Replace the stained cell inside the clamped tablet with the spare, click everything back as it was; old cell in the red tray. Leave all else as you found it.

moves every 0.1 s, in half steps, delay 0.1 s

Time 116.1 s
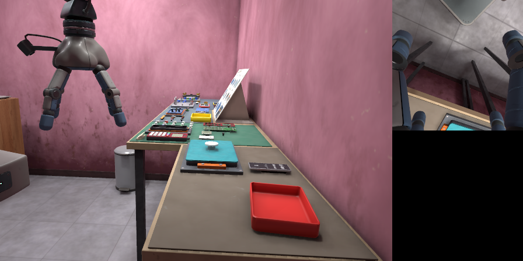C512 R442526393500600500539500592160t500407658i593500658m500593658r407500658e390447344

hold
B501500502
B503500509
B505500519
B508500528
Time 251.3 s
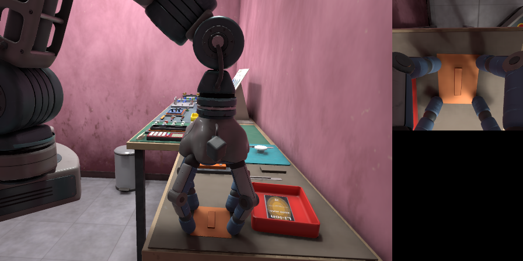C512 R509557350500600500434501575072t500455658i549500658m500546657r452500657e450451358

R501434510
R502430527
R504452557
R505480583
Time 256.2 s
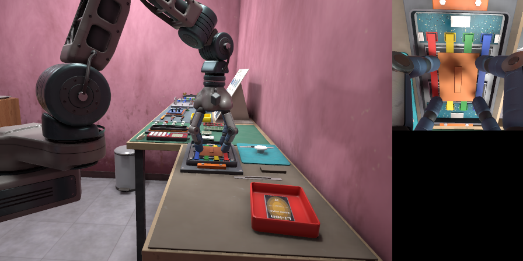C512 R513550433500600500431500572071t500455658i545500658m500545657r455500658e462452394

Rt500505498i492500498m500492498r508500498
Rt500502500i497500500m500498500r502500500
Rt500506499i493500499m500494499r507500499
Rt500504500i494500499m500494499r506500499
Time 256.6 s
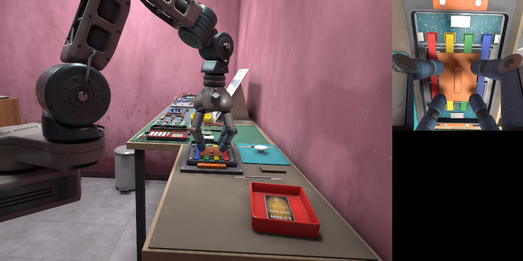C512 R513550433500600500431500572059t500461657i538500657m500539657r461500657e462452394

R500502500t500501500i499500500m500499500r501500500
R500506500t500498501i503500501m500502501r497500501
R500512500t500498501
R500516500r498500501
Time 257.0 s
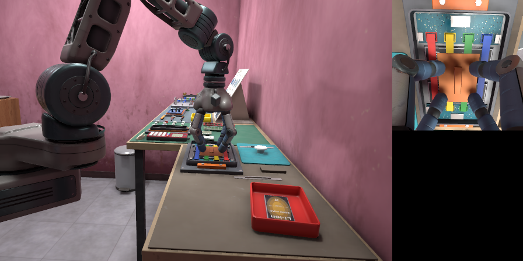C512 R513551433500600500431500572056t500462657i537500657m500537657r463500657e463452395

R500520500
R500528500
R500534500m500501501
R498534501i502500501r499500501
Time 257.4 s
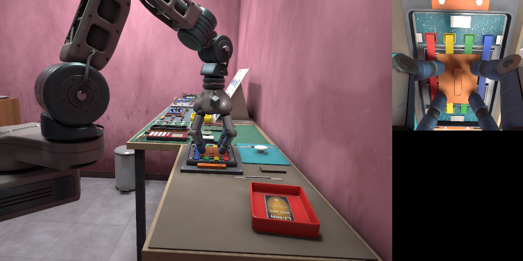C512 R513552433501600500431500572057t500462657i537500657m500538657r462500657e463452395

hold
Rr498500501
Rm500502502
R500530500t500496501i506500502m500505502r494500501
R501508502t500495501i507500502m500506502
R501484502m500507502r493500501
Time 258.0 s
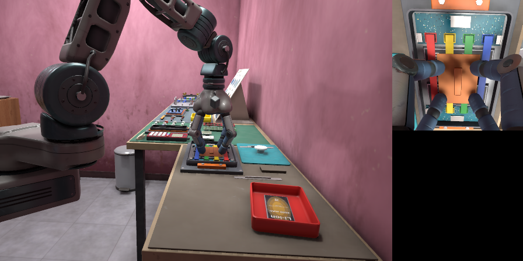C512 R513552433501600500431500572057t500462657i537500657m500538657r462500657e463452395

R504462505500510500500t500495501i507500502m500507502r493500501
R509450508500522500500t500506500i494500500m500494500r506500500
R523462517500528500500t500513500i486500499m500486499r513500500
R534480524500532500500t500513500i485500499m500485499
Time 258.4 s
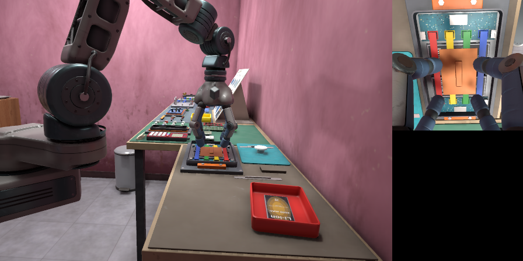C512 R514546434500600500437500577065t500458658i543500659m500543659r457500658e462452395

R536492527500534500500t500513499i485500499m500485499r513500499
R535498525500536500500t500509499i488500499m500488499r513500499
R534500524500538500500t500504498i495500498m500495498r506500498
R534500524500538500500t500504500i496500500m500496500r503500500
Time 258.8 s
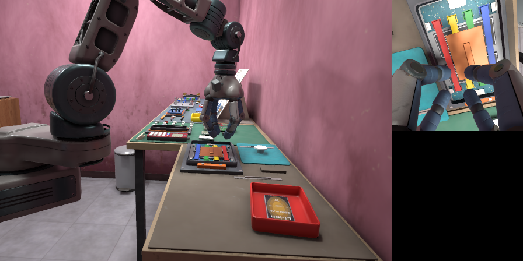C512 R522543440500600500458500591030t500475657i525500658m500525658r474500657e467453400

R534500524502538499500t500501500i498500500m500498500r501500500
R534500524500538497500t500503499i494500498m500494498r506500498
R534500524499538498500t500500501i499500500m500499500r501500500
R532500525500538500500t500503499i496500498m500496498r504500498
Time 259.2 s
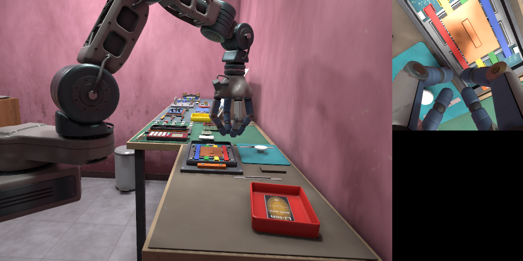C512 R529543445500600500486500599023t500478657i521500657m500520657r478500657e472456406

R534502524500540500500t500501501i501500502m500502502r500500502
R534500524500540500500t500501499i498500499m500498499r502500499
R534500524500538500500t500500501i502500502m500502502r499500502
R534500524502538499500i501500501m500501501
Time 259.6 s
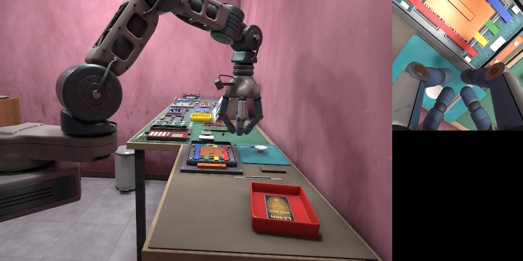C512 R536543450499600500515500599020t500480657i519500657m500519657r480500657e478459412

R534502524500538497500r499500501
R532502525499538498500
R532500525500538500500
R532500522500538500500
